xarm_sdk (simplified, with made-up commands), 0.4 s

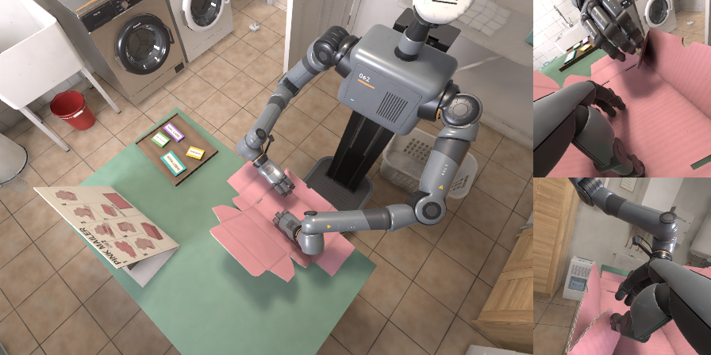R 425 -120 81, -16 52 -84, 39 81 43, 21, tips 17 31 122, 25 68 123, 6 70 124, -15 72 121. L 529 -21 20, -16 -2 -99, 10 99 -3, 80, tips 17 2 124, 28 -95 125, 6 -95 125, -17 -95 121. Base. Camera 834 98 1124, -33 -26 -91, -61 79 -1
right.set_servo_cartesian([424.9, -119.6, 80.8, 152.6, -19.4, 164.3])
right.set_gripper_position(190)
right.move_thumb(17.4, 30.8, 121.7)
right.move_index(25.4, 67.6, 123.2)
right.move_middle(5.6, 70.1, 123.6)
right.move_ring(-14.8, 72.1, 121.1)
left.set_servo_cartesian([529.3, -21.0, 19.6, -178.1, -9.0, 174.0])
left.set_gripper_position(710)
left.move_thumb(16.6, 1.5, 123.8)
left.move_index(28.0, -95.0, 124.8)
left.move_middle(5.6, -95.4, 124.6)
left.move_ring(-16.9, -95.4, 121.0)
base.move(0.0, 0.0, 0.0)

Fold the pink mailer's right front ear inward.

right.set_servo_cartesian([403.4, -95.1, 68.7, 155.2, -24.3, 164.5])
right.set_gripper_position(410)
right.move_thumb(16.0, 9.8, 124.8)
right.move_index(26.1, 73.0, 124.3)
right.move_middle(5.6, 73.0, 124.6)
right.move_ring(-14.7, 73.7, 121.1)
left.set_servo_cartesian([527.8, -18.5, 5.5, -178.5, -9.8, 173.7])
left.set_gripper_position(577)
left.move_thumb(13.8, -7.1, 124.4)
left.move_index(27.8, -95.2, 124.8)
left.move_middle(5.6, -92.6, 126.5)
left.move_ring(-16.9, -95.6, 121.0)
